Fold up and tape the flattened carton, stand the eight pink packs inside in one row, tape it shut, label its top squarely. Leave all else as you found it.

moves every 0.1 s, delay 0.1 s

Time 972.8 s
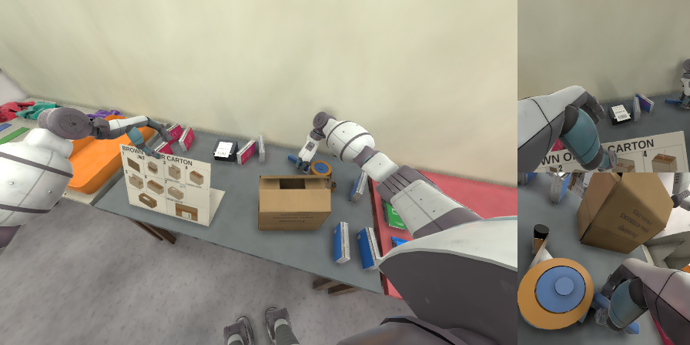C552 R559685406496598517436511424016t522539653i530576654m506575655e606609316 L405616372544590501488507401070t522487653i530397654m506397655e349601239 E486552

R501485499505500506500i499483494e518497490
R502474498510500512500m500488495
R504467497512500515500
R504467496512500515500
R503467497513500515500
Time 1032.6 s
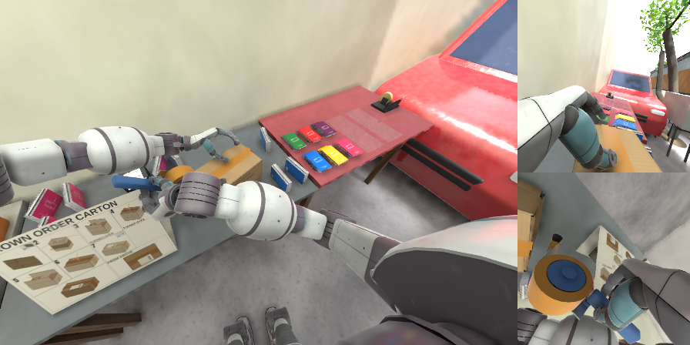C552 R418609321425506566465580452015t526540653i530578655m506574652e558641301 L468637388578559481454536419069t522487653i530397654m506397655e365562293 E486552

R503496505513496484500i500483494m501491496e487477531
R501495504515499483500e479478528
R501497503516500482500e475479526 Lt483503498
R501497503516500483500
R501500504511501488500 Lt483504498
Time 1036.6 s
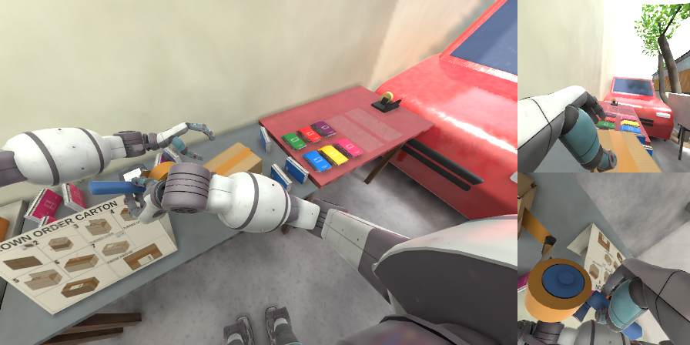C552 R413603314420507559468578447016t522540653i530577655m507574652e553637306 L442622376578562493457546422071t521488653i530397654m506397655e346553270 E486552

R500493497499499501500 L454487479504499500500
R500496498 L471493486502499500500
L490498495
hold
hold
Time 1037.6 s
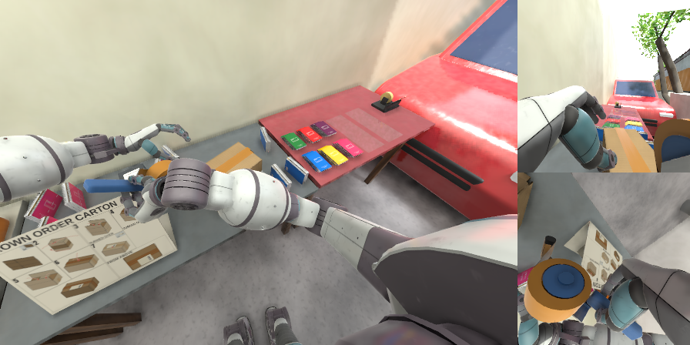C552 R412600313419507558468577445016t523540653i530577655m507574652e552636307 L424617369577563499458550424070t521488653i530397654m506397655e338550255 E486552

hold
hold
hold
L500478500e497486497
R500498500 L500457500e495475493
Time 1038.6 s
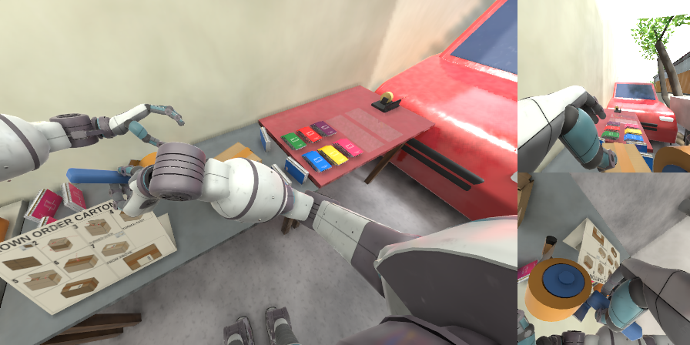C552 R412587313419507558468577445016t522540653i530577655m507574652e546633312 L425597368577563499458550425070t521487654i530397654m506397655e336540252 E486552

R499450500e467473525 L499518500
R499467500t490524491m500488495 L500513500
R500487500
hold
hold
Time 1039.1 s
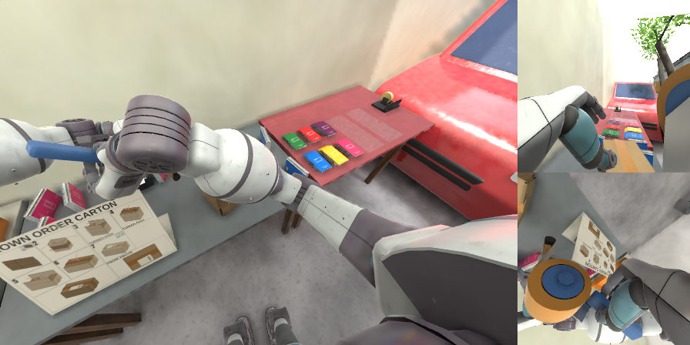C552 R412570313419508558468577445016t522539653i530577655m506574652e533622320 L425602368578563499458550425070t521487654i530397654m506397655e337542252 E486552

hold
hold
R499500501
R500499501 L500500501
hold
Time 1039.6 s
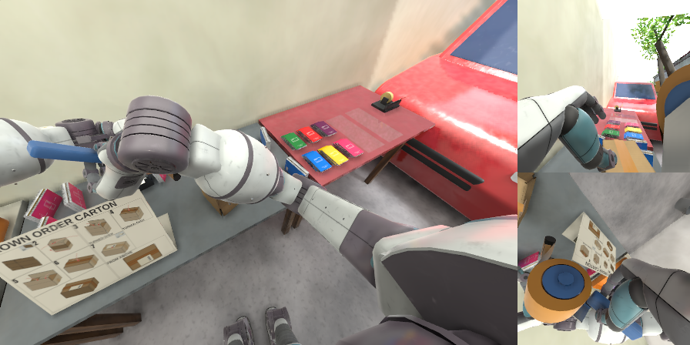C552 R412570313419507558468577445016t522539653i530577655m506574652e533623320 L425602368578563499458550425070t521487654i530397654m506397655e337542252 E486552

hold
hold
hold
R500476500
R500452500e470469520 L499500499
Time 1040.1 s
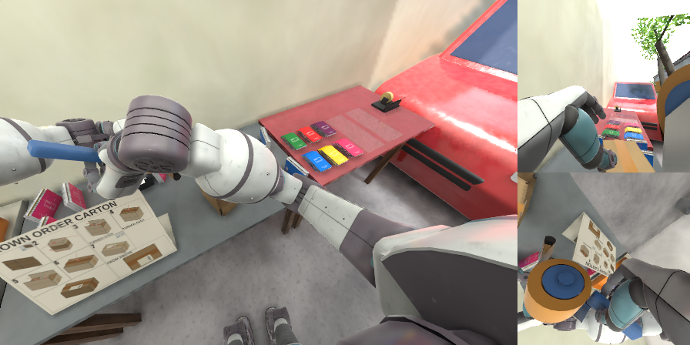C552 R412570313419508558468577445016t522539653i530577655m506574652e533623320 L425602368578563499458550425070t521487654i530397654m506397655e337542252 E486552

R499439500e462459523
R499443499e464458521 L497501499
R500443499e474448528 L497501499
R501442500e491431539 L497498499
R501443501e507417544 L496498498
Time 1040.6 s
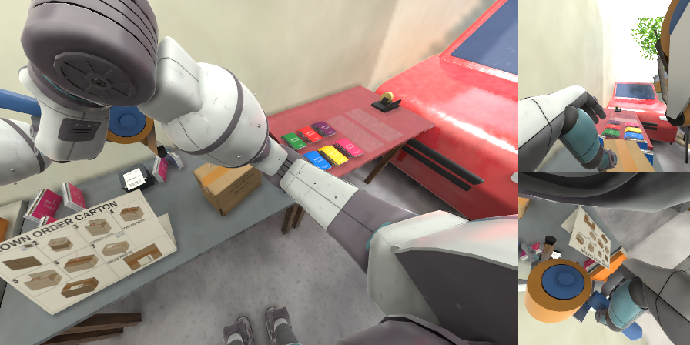C552 R413540313419508558468577445016t522539653i530577654m506574652e518603332 L424602368578563499458551425070t521487654i530397654m506397655e337542252 E486552

R502445501e516412540 L494499497
R501451500e520418531 L484497493
R500460500e523429523 L473495489
R499493500t491525491m501488494e534454516 L466494487
R499531500e546479512 L467494487
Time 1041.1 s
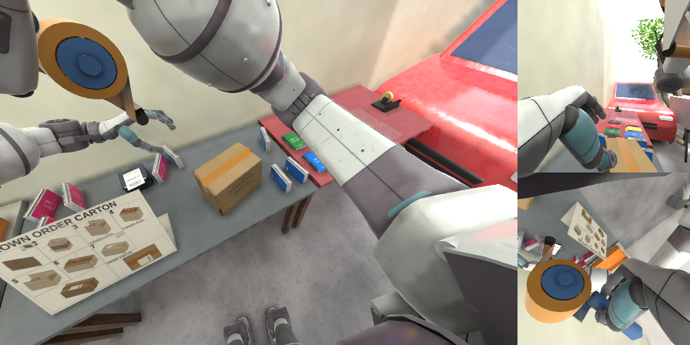C552 R412516313419507558468577445016t522539653i530576654m506574652e524561349 L415600365578563499458550425070t521487654i530397654m506397655e335541248 E486552

R501555502e542508506 L472495490
R503560503e528530500 L477496493
R502560502 L481496494
R500559500 L482497493
R499557498 L482495493
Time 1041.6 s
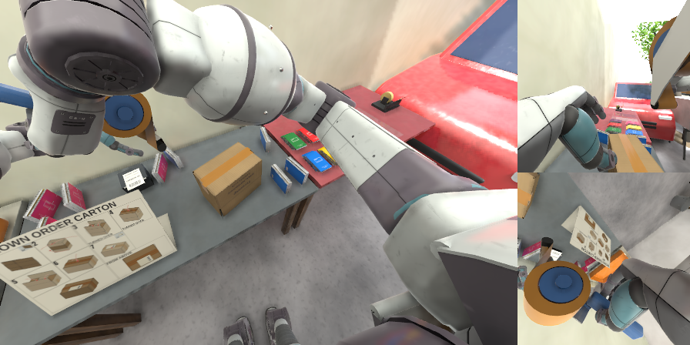C552 R413543313419507558468577445016t521538653i530576654m506573651e541566350 L402598360578563499458550424070t521487654i530397654m506397655e332540239 E486552

R500557499 L484496493
R501539499 L491498496
R501516500 L497500499
hold
hold
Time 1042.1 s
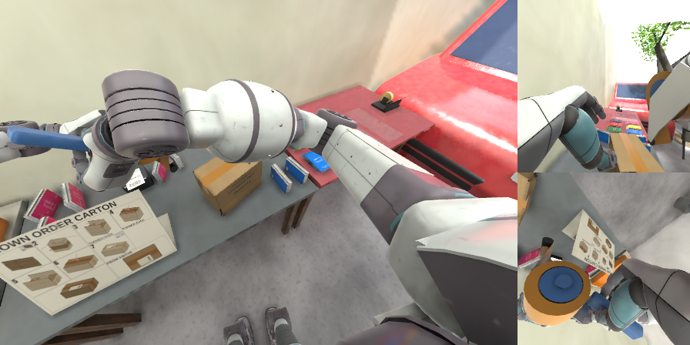C552 R412563313419507558467577445016t522538653i530576654m506573651e548582347 L396596358578563499458551425070t521487654i530397654m506397655e332539236 E486552

hold
hold
hold
R501498500 L500499499
hold
hold
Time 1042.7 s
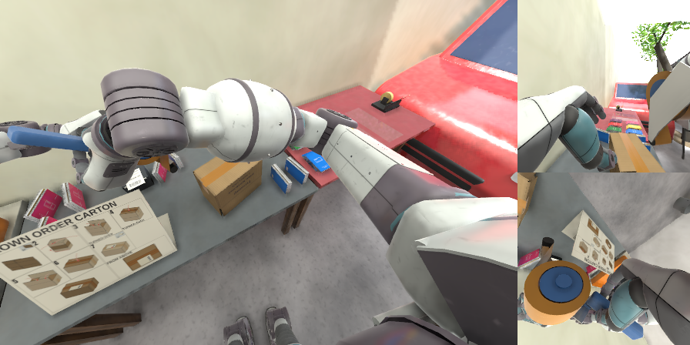C552 R412563313418507557468577445016t522538653i530576654m506573651e548582347 L396597358578563499458550424070t521487654i530397654m506397655e332539237 E486552

R500499499
hold
B501500502
L501500500 B502500509
B504499519
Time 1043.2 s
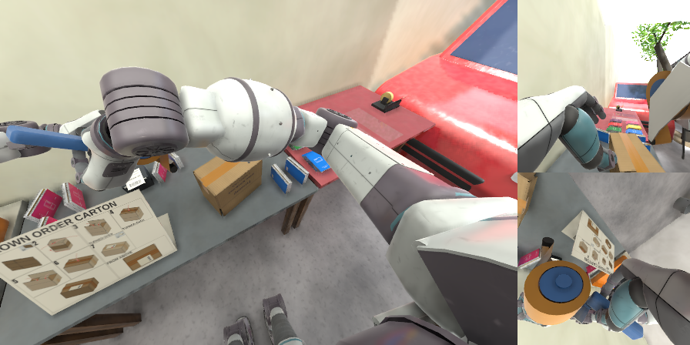C552 R412562313418507557468577445016t522538653i530576654m506573651e548581347 L396597358578563499458550425070t521487654i530397654m506397655e332539237 E486552

B507498531
B510498543
Rt492526490i500485495 B512498553
B513498562
L499500500 B515497569
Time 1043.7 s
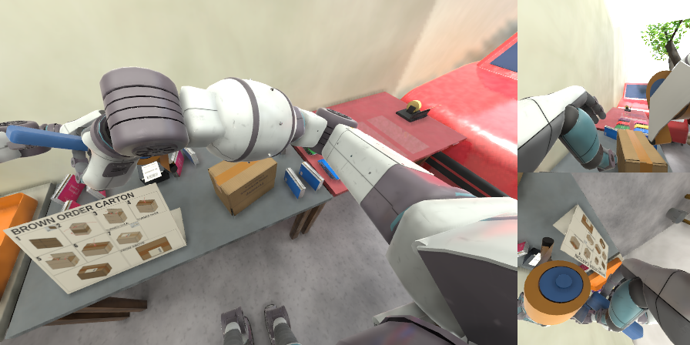C552 R412562313418507557468577445016t522538653i530576654m506573651e548581347 L396597358578563499458550424070t521487654i530397654m506397655e332539237 E486552

B516497575
B517497578
B518497581
B518497581
B518497580
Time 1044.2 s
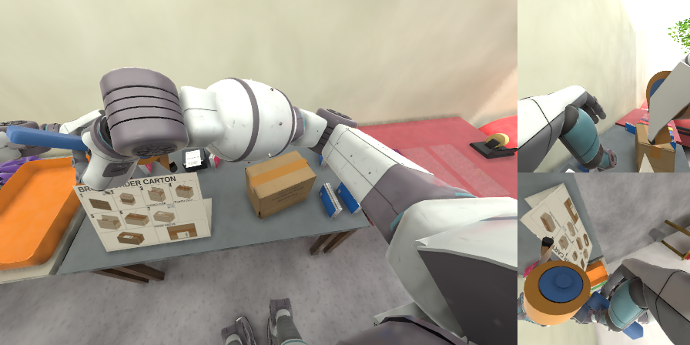C552 R412562313418507557468577445016t522538653i530576654m506573651e548581347 L396596358578563499458550424070t521487654i530397654m506397655e332539237 E486552

B517497576
B516497571
B514498564
B512498556
B510498547
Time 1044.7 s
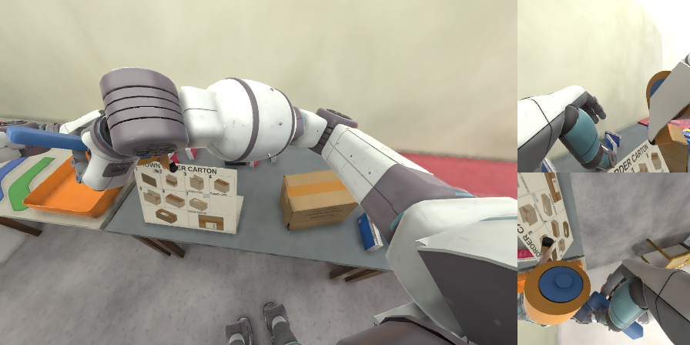C552 R412562313419507558468577445016t522538653i530576654m506573651e548581347 L396597358578563499458550424070t521487654i530397654m506397655e332539236 E486552

B508498536
B506499525
B503500513
hold
hold
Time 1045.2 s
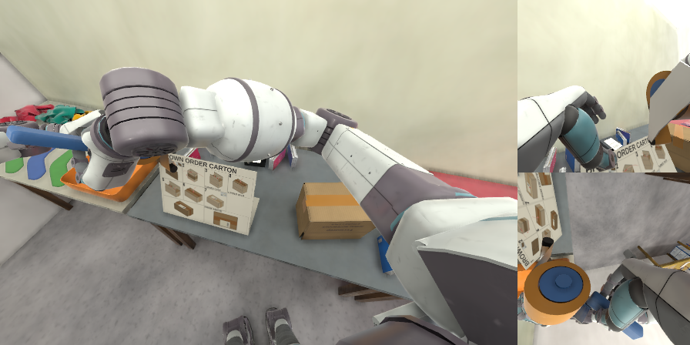C552 R412562313419507558468577445016t522538653i530576654m506573651e548581347 L396597358578563499458550424070t521487654i530397654m506397655e332539236 E486552

hold
hold
hold
R501496500
R504476501500500499500
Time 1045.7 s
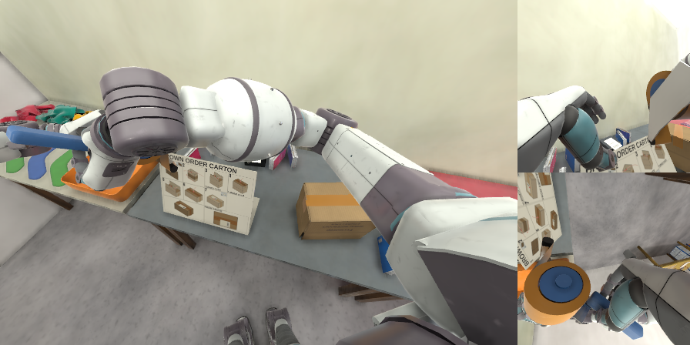C552 R412562313418507557468577445016t522538653i530576654m506573651e548581347 L396597358578563499458550424070t521487654i530397654m506397655e332539237 E486552

R509455503
R516444505499501499500
R523448508497501499500e509466508
R532454511495501499500e520474506
R539460515494501498500
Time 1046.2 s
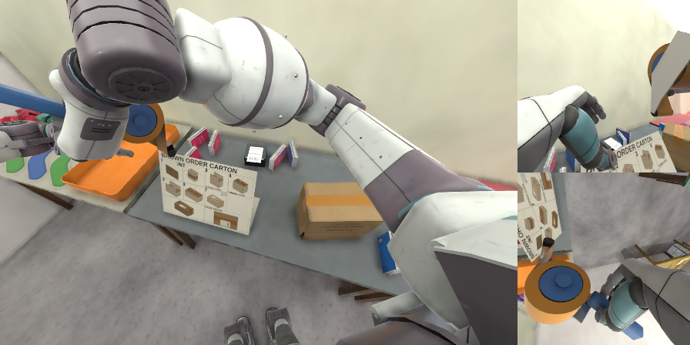C552 R419543315419510558468575443016t522538653i530576654m506573651e549567351 L396597358578563499458550425070t521487654i530397654m506397655e332539237 E486552

R545468517494502498500
R549474518494502498500
R552482519493502498500
R554487520492502498500
R554493520492502498500
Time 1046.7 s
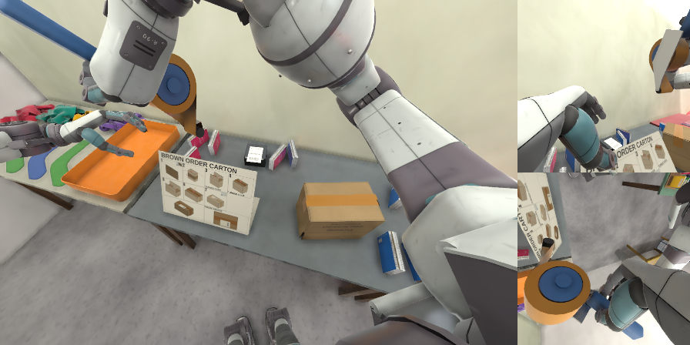C552 R445527324421521558469567433016t522538653i530576654m506573651e575559350 L396597358578563499458550424070t521487654i530397654m506397655e332539237 E486552

R554498521492502498500e552512484
R554502521493502497500e552514482
R554505521492502497500e553513478
R553507520492502497500e553512475
R553509520492502497500e551512472
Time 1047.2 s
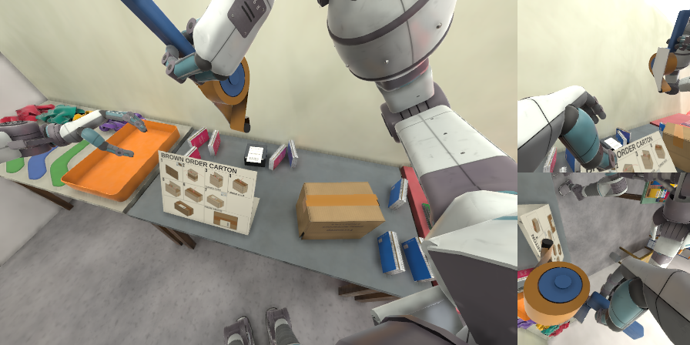C552 R470527333423531556469559425016t522538653i530576654m506573651e597565342 L396597358578563499458550424070t521487654i530397654m506397655e332539237 E486552

R553512520493502497500e550512469
R553514520492502497500e548512467
R552516520492502497500e546510466
R551517520492502497500e543508465
R551519520493503497500e541506463
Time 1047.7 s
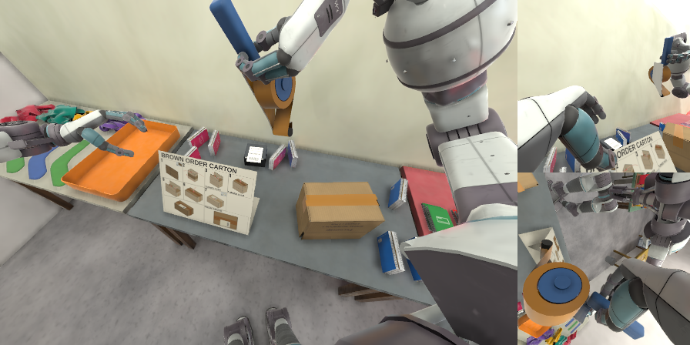C552 R498534343425541552469548418016t522538653i530576654m506573651e622571326 L396597358578563499458550424070t521487654i530397654m506397655e332539237 E486552

R550520520493503497500e538503462
R550523519492502497500e535501462
R550523519492502497500e533499463
R549525519493502497500e530497465
R548526519493502497500e526495467
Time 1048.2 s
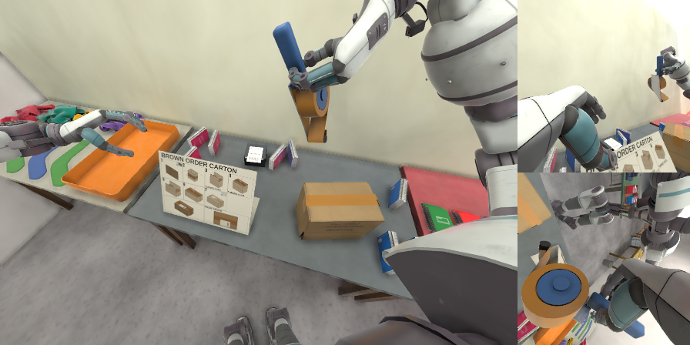C552 R524545353428550548467537413016t521538653i531575654m506573650e641573306 L396597358578563499458550424070t521487654i530397654m506397655e332539237 E486552

R547527518493502497500i499487496e523493469
R547528517493502496500e520491471
R546531517493502496500e517492474
R545531517493502497500e514492478
R545534517493502497500e512494481
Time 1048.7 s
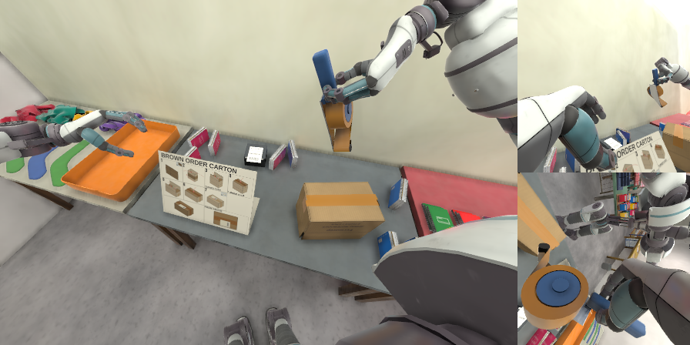C552 R549559362431558543466526410016t521538653i530575655m506573650e653571290 L396596358578563499458551425070t521487654i530397654m506397655e332539237 E486552

R544534517493502497500e509495485
R543534516494502496500e507496488
R541536515494502496500t494526490i500487495e504498491
R540540515494501497500e502501494
R539540515494501497500e500503498
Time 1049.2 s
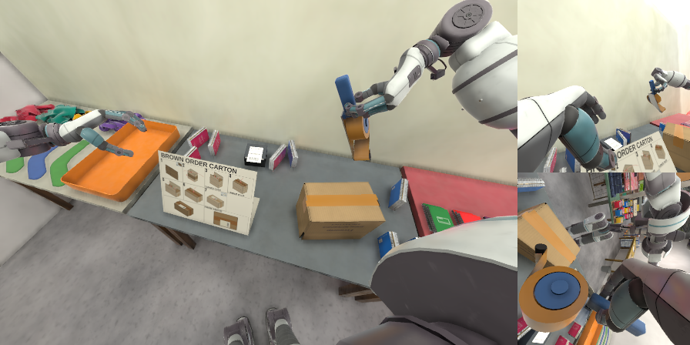C552 R571577370434565537464516408016t520538653i530575654m506573650e657569281 L396597358578563499458550424070t521487654i530397654m506397655e332539237 E486552

R538543514494502497500e499507499
R535545513494502497500t496527490i500489496e497509501
R533545512495501497500e495511503
R531546511496501496500e494513505
R528550510496502497500e493515506
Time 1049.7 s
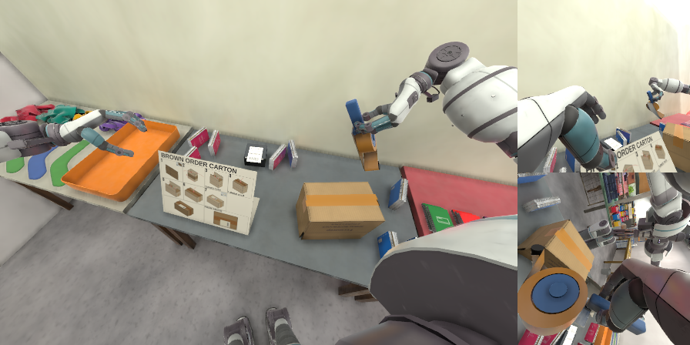C552 R590599377435570531463507407016t520537653i531574654m506573650e656574281 L396596358578563499458551425070t521487654i530397654m506397655e332539237 E486552

R524551510496502497500t497528490e492516506
R521552508497501497500e490517507
R517556506497501497500e489520507
R513556504e489520506
R509554502498500497500e489519506
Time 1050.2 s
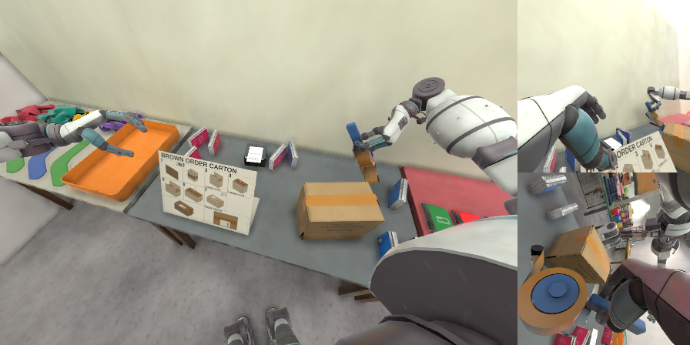C552 R603626382437573527462501408016t520537653i531574654m507573650e651584284 L396597358578563499458550425070t521487654i530397654m506397655e332539237 E486552

R504533501t498528490e493511504
R501513500e498503502
Re501498500
hold
hold
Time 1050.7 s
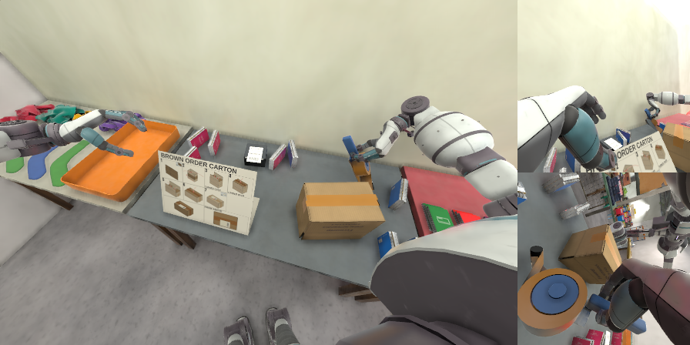C552 R605641382438574526462500408016t520537653i531574654m507573650e648589286 L396596358578563499458550425070t521487654i530397654m506397655e332539236 E486552

Rt499528490
R501499500
R501500500
hold
hold
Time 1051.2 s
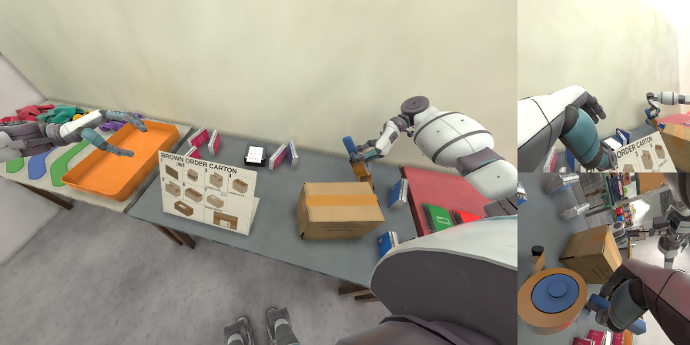C552 R605641382438574526462500408016t520537653i531574654m507573650e648589286 L396597358578563499458550424070t521487654i530397654m506397655e332539237 E486552

hold
R496511501498499492500
R492525503495498485500t500528490i499489496
R488532505494498482500
R487532506494498482500
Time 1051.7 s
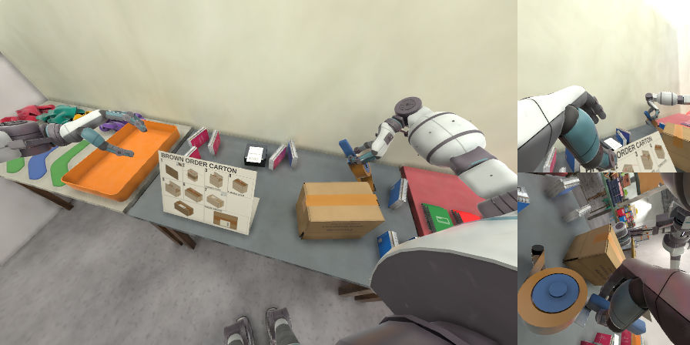C552 R604647383445581523463501407016t520537653i531574654m507573650e645591289 L396596358578563499458550425070t521487654i530397654m506397655e332539237 E486552

R486531506494499482500
R486532505494500482500e481509521
R490534503493500482500e483502521
R494535502493500483500e483501521
R497533502494500484500e482505518
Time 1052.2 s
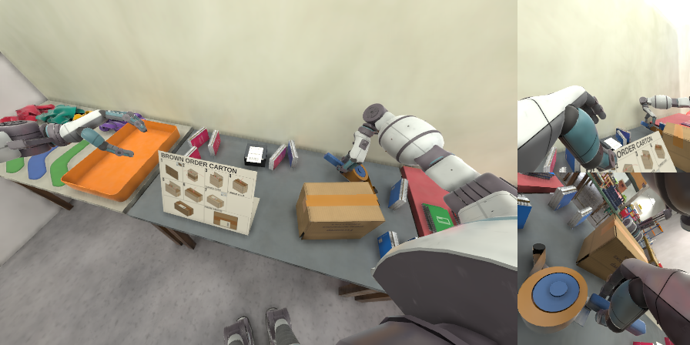C552 R599665385472595511465501406016t521537653i531574654m507572650e636595299 L396597358578563499458550424070t521487654i530397654m506397655e332539237 E486552

R497531501495500486500e481509515
R497524501497500489500t501529490
R498518501498500491500
R499517500498500492500
R499516499498500494500t501522493i499492497m500492496
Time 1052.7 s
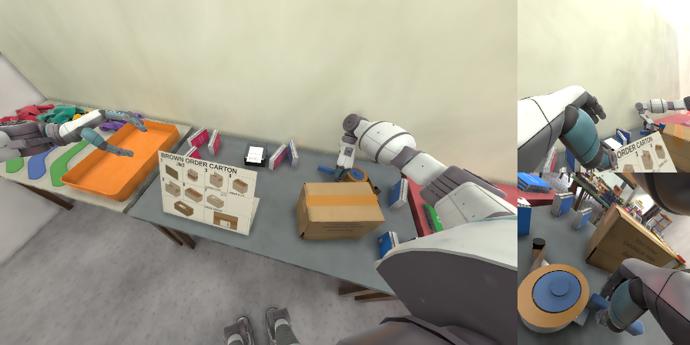C552 R599680385494600502466500406016t521537653i531573654m507573650e627599307 L396596358578563499458550425070t521487654i530397654m506397655e332539236 E486552

R499510500499500496500t500508498i500497499m500497499
Rt500499500i500501500m500500499
Rm501500500
Ri500501500m500501500
Rt500500499i500501500m500501500
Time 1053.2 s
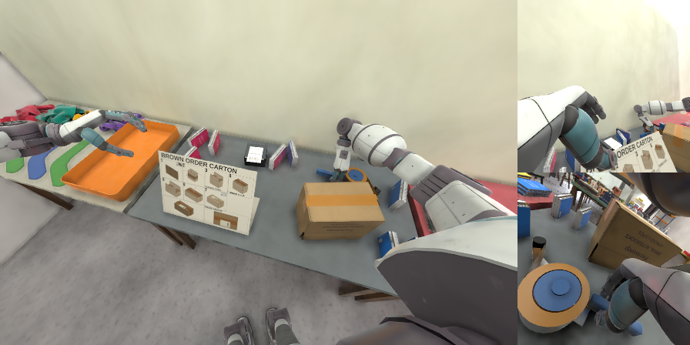C552 R599684385500600500466500406020t521534654i531575654m507574650e623601309 L396597358578563499458550424070t521487654i530397654m506397655e332539237 E486552

Rt500498500i500503500m500503500
Rt500494499i500509500m500509501
Rt500491500i500512501m500515503
Rt500490500i499513501m499516503
Ri499510500m499512502
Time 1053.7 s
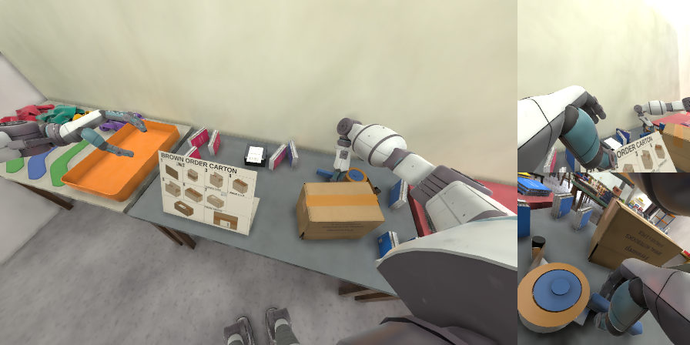C552 R599685385500600500466500406033t521529653i531583654m507583652e623601309 L396597358578563499458550424070t521487654i530397654m506397655e332539237 E486552

hold
Rt501499500i500503500m500501501
hold
hold
hold
R500483500e509486501
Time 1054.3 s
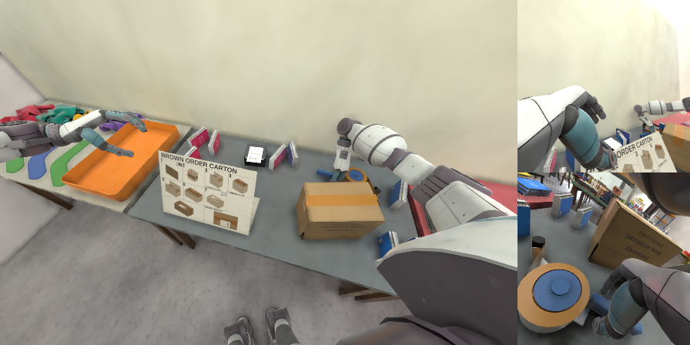C552 R599684385500600500466500406050t521523653i530593655m506593655e623601309 L396597358578563499458550424070t521487654i530397654m506397655e332539237 E486552

R500465500e517476501
R501454501e520469501
R500458498e517472501
R500457500499501501500e516471502
R500456500499502501500t500502500i500498500m500498500e515473501 L502499500i500502500m500502500
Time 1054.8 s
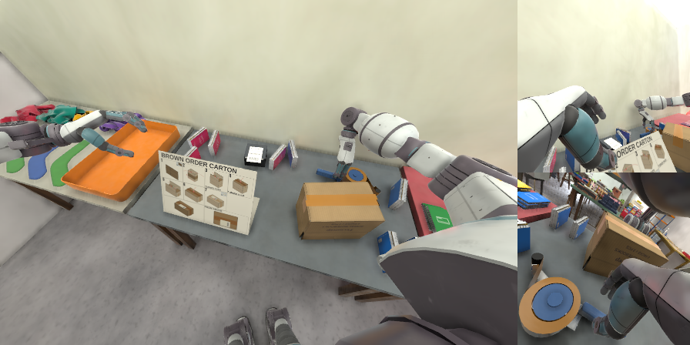C552 R599669385501600501466501406050t521523653i530593655m506593655e631590309 L396597358578563499458550424070t521487654i530397654m506397655e332539237 E486552

R503456494497508501500t500505500i500495500m500495500e517478495 L514496497499498501500t500496500i500505500m500505500
R506455488495515502500t500508499i500496499m500498499 L527491493497497502500t500493500i500509500m500509500
R509462483494521502500t500501500i500499500m500499500 L538493488496496503500t500490500i500511500m500511500
R510474480493524502500t500501500i500499500m500499500 L543499487496495503500t500489500i500510500m500511500
R510484480492525502500t500507499i500494500m500496500 L544505487496495503500t500491500i500505500m500505500
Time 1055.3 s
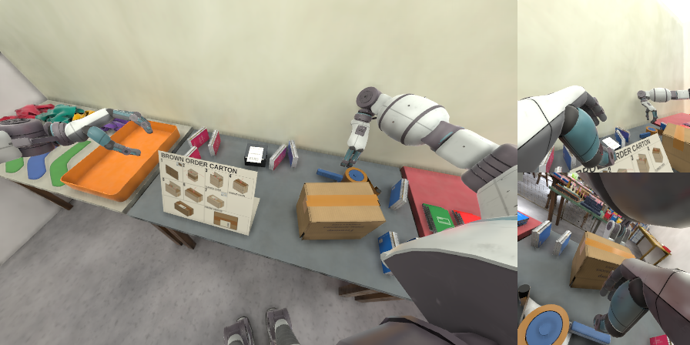C552 R601646381499600496448496414041t522528653i530589654m506590654e641578304 L406594355576565499460547421056t521481654i530406655m506405655e331537233 E486552

R509487481493526502500t500500501i500499500m500499500 L543507489496495503500t500497500i500503500m500503500
R509490481493526502500t500503500i500498500m500499500 L543507489496495503500t500501500i501500500
R510492480493526502500t500496500i500502500m500501500 L544508488496495504500t500498499i500503499m500502499
R511493480493526503500t500498500i500501500 L544509487496494504500t500498500i500501500m500501500
R511494480493526503500 L544509488496494503500t500497500m500501500
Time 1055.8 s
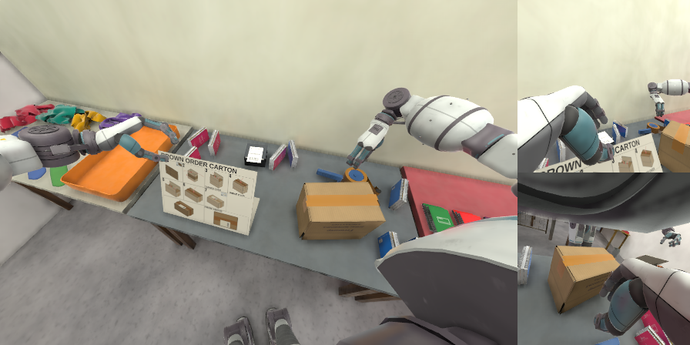C552 R605639369493599485416486447037t521530653i530587654m506588654e653570291 L429598349572569501465538414043t521475653i530412654m506412655e331534232 E486552

R511496480493526502500 L544510488496495503500t501495499i500502500m500502500
R510496480493526502500 L544511488496495504500t500499500i500499500m500499500
R510497480494526502500 L543512489496495504500t500501500m500499500
R511498480494526502500 L543512489495495503500
R511498480494526502500 L544512488495495503500t500501500
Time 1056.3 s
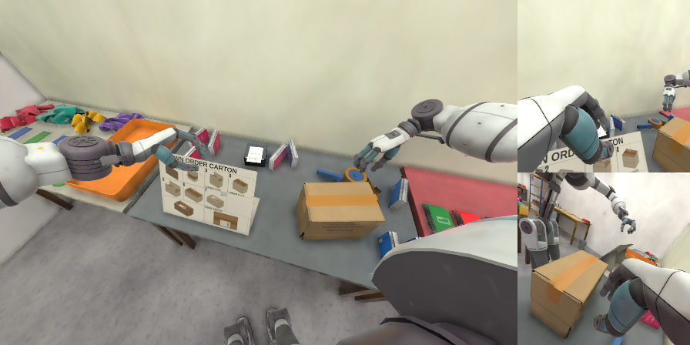C552 R609637359482596479402480492040t521528653i530588654m506588654e663552275 L451604343567574503472530409039t521471653i530412654m506412654e334528242 E486552

R511499480494526502500 L544512488496495504500
R511499479494525502500e504453479 L544513488496495504500
R511500480494524502500e502459480 L542513488496495503500
R510500484495520501500e503475478 L532510491497496503500
R507501488496514501500e504492479 L522507494498497502500
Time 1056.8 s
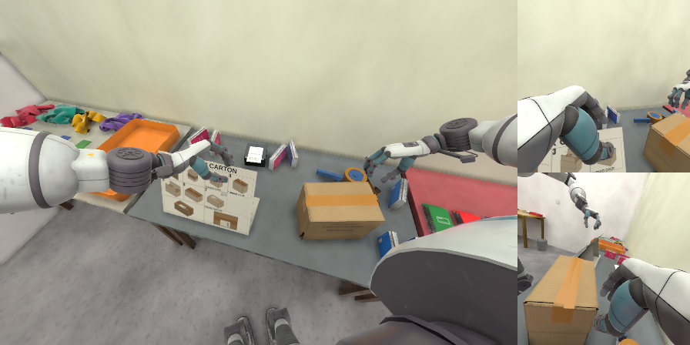C552 R614636348469593479410479537040t521528653i530588654m506589654e666528264 L474611336563578503479520404040t521472653i530412654m506412655e343525262 E486552

R504500492498510501500e504499481 L517504496499498501500
R503501492498509501500e504501481 L516506495498498501500
R503500491498510500500e504501480 L516506496
R505499490497512500500e504499476 L521506495498498502500
R506501486496515501500e503497474 L526510493497497502500
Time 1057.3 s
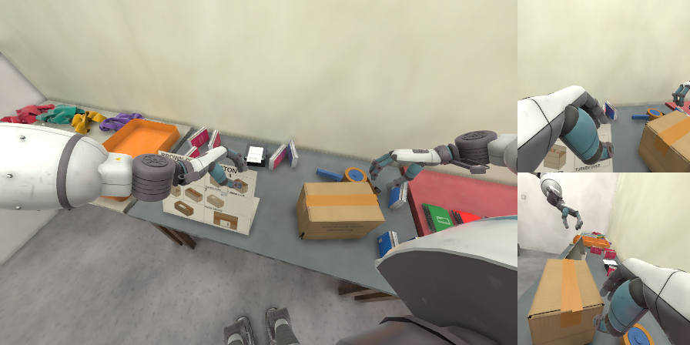C552 R616636343464591481420480557040t521528653i530588654m506589654e668526253 L484614334561579503483517403040t521472653i530412654m506412655e349525273 E486552

R507502485495517502500e503498469 L531510492497497503500
R508502483495520502500e503499462 L535512491497496503500
R509501481494523501500e502495457 L540514490497495503500
R510501477493524501500e499492458 L544517487496495503500
R510502477494525501500e497492457 L544518487496495504500
